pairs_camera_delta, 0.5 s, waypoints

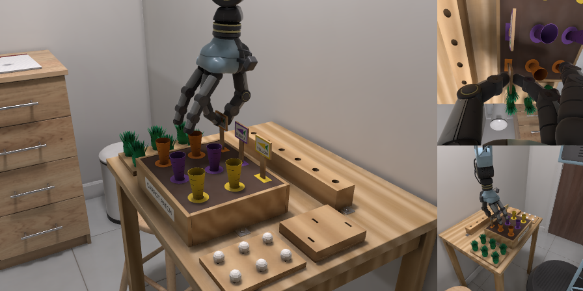R 8 -68 929, -5 92 39, -87 15 -48, 3, tips 0 -13 175, 30 98 175, 0 13 178, -30 94 176. Camera 472, 0 -91 -42

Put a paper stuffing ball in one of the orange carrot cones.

position x=+0 y=+0 z=+0 rotation rx=+0.2 ry=+0.1 rz=-0.5 grip=+12 thumb thumb_x=+0 thumb_y=-7 thumb_z=+0 index index_x=+0 index_y=+24 index_z=-17 middle middle_x=+0 middle_y=+5 middle_z=+0 ring ring_x=+0 ring_y=+24 ring_z=-14
